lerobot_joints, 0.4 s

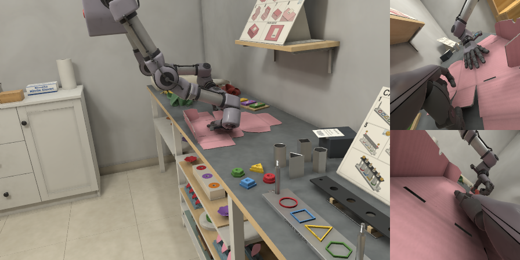R joints 19 -3 48 57 -75 -109, 418 -65 756, 1 34 -94, 1 94 34, 29, tips 56 104 74, 30 143 97, 5 153 102, -20 145 97, -44 119 89. L joints 13 5 72 60 -71 -84, 487 147 829, 12 -29 -95, -33 89 -31, 29, tips 15 -16 108, 23 -75 110, 5 -44 74, -11 -40 66, -27 -38 59. Torso joints 598. Base. Camera 49 -1466 1318, 17 93 -33, 98 -21 -8
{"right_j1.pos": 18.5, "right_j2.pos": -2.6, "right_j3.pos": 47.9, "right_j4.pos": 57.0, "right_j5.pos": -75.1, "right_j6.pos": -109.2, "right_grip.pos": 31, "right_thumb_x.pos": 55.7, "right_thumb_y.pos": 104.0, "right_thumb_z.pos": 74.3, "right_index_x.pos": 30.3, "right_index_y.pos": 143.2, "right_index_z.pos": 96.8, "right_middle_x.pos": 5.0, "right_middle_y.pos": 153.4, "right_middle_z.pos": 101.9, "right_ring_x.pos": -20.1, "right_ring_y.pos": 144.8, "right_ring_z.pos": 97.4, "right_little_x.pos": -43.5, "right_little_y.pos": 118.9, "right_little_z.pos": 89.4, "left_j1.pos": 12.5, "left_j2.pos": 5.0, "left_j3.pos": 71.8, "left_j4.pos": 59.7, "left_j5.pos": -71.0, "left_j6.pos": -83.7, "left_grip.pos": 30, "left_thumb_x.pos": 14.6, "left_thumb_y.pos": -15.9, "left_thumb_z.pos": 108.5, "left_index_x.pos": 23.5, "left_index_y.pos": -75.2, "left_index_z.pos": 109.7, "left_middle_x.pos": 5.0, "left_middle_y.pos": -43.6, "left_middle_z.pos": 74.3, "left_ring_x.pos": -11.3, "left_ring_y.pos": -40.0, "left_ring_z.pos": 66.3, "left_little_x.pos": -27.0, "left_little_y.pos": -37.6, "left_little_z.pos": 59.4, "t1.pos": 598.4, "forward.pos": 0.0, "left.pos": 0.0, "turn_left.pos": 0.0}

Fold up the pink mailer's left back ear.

{"right_j1.pos": 17.9, "right_j2.pos": -3.3, "right_j3.pos": 48.6, "right_j4.pos": 53.7, "right_j5.pos": -74.5, "right_j6.pos": -107.9, "right_grip.pos": 15, "right_thumb_x.pos": 55.9, "right_thumb_y.pos": 104.3, "right_thumb_z.pos": 74.5, "right_index_x.pos": 29.3, "right_index_y.pos": 141.1, "right_index_z.pos": 99.7, "right_middle_x.pos": 5.0, "right_middle_y.pos": 139.4, "right_middle_z.pos": 115.6, "right_ring_x.pos": -20.1, "right_ring_y.pos": 144.3, "right_ring_z.pos": 97.6, "right_little_x.pos": -44.3, "right_little_y.pos": 121.2, "right_little_z.pos": 85.9, "left_j1.pos": 11.5, "left_j2.pos": 6.9, "left_j3.pos": 73.1, "left_j4.pos": 68.6, "left_j5.pos": -71.2, "left_j6.pos": -85.6, "left_grip.pos": 23, "left_thumb_x.pos": 17.7, "left_thumb_y.pos": -21.5, "left_thumb_z.pos": 107.4, "left_index_x.pos": 23.3, "left_index_y.pos": -75.1, "left_index_z.pos": 109.8, "left_middle_x.pos": 5.0, "left_middle_y.pos": -43.5, "left_middle_z.pos": 73.6, "left_ring_x.pos": -11.2, "left_ring_y.pos": -40.0, "left_ring_z.pos": 65.5, "left_little_x.pos": -27.0, "left_little_y.pos": -37.6, "left_little_z.pos": 58.9, "t1.pos": 597.9, "forward.pos": 0.0, "left.pos": -0.1, "turn_left.pos": 0.0}
